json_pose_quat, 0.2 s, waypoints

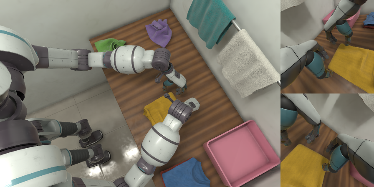R 668 -119 79, -11 0 -99, 99 9 -11, 49, tips 21 23 153, 30 93 154, 6 93 154. L 658 12 83, -18 -8 -98, -83 55 11, 50, tips 21 -23 153, 30 -93 154, 6 -93 155. Base. Camera 339 -273 1148, 13 30 -94, 92 -40 0
{"right": {"position": [0.668, -0.119, 0.079], "rotation": [0.038, -0.674, -0.737, 0.037], "gripper": 0.049, "thumb": [0.021, 0.023, 0.153], "index": [0.030, 0.093, 0.154], "middle": [0.006, 0.093, 0.154]}, "left": {"position": [0.658, 0.012, 0.083], "rotation": [0.100, 0.474, -0.875, -0.007], "gripper": 0.050, "thumb": [0.021, -0.023, 0.153], "index": [0.030, -0.093, 0.154], "middle": [0.006, -0.093, 0.155]}, "base": [0.000, 0.000, 0.000]}

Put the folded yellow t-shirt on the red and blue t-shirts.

{"right": {"position": [0.675, -0.079, 0.079], "rotation": [0.037, -0.654, -0.754, 0.039], "gripper": 0.050, "thumb": [0.021, 0.024, 0.153], "middle": [0.006, 0.093, 0.155]}, "left": {"position": [0.655, 0.056, 0.083], "rotation": [0.098, 0.462, -0.882, -0.009], "thumb": [0.021, -0.022, 0.153]}, "base": [-0.002, -0.006, -0.045]}
